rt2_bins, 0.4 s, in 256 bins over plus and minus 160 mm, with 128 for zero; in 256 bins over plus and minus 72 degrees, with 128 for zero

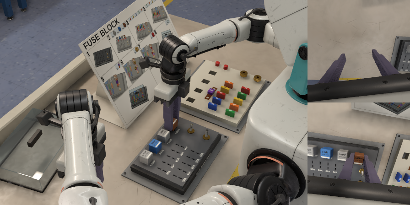R 441 -49 43, 0 0 -100, 13 -99 0, 27. L 391 334 146, 0 -1 -100, 32 -95 0, 80. Base. Camera -100 726 953, 46 -59 -66, -79 -62 0

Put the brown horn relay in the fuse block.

0 128 128 113 128 128 128 255 128 128 128 128 128 128 95 128 128 128
